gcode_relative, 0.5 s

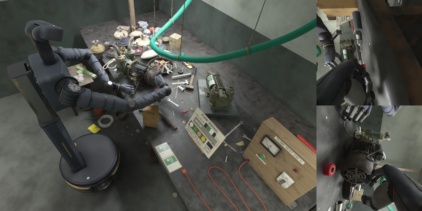R 738 -103 893, 74 49 -46, -43 87 24, 26, tips 15 26 125, 24 67 125, 6 67 126, -10 41 66, -21 39 59. L 544 35 770, 78 25 -57, -35 94 -7, 0, tips 17 -37 106, 19 -52 108, 6 -44 66, -10 -42 59, -21 -41 53. Base. Camera 33 -1117 1932, 37 57 -73, 83 -55 0

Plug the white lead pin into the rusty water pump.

T1 G91 G1 X0.0 Y0.0 Z0.0 A0.0 B0.0 C0.0 S26.1
T2 G91 G1 X-1.8 Y-6.3 Z-5.7 A0.0 B0.2 C2.5 S0.0
T2 M100 (ring) -0.4 -0.5 -1.0
T2 M100 (little) 0.1 -0.5 -1.2
